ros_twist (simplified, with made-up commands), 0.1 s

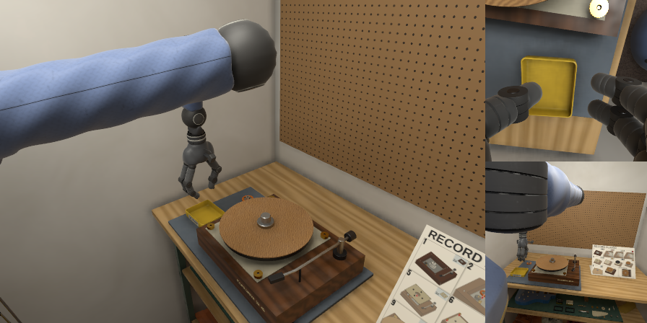R 758 -122 194, 0 1 -100, -98 20 0, 48, tips 0 -36 177, 15 34 178, -15 34 178. Base. Camera 122 -862 796, 67 58 -47, 63 -77 -5

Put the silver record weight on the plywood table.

twist: {linear: {x: 0.032, y: -0.231, z: 0.015}, angular: {x: -0.01, y: -0.02, z: -0.07}}
gripper: {position: 0.049}
thumb: {thumb_x: 0.000, thumb_y: 0.000, thumb_z: 0.000}
index: {index_x: 0.000, index_y: 0.000, index_z: 0.000}
middle: {middle_x: 0.000, middle_y: 0.000, middle_z: 0.000}
cmd_vel: {linear: {x: 0.000, y: 0.000}, angular: {z: 0.00}}
